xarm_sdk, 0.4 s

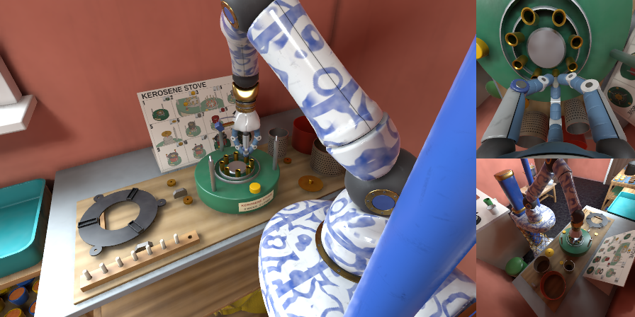R 498 9 904, 0 1 -100, 88 -48 -1, 8, tips 0 -12 147, 10 6 146, -11 6 147. Base. Camera -107 336 1366, 73 -36 -58, -46 -89 -3
arm.set_servo_cartesian([497.7, 8.7, 904.3, -179.7, -0.5, 61.6])
arm.set_gripper_position(51)
arm.move_thumb(0.0, -11.7, 146.6)
arm.move_index(10.5, 5.9, 146.4)
arm.move_middle(-11.3, 6.4, 146.6)
base.move(0.0, 0.0, 0.0)

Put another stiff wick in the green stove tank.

arm.set_servo_cartesian([497.8, 8.8, 903.9, -179.7, -0.5, 61.6])
arm.set_gripper_position(123)
arm.move_thumb(0.0, -17.7, 146.6)
arm.move_index(15.5, 8.9, 146.4)
arm.move_middle(-16.3, 9.4, 146.6)
base.move(0.0, 0.1, 0.0)
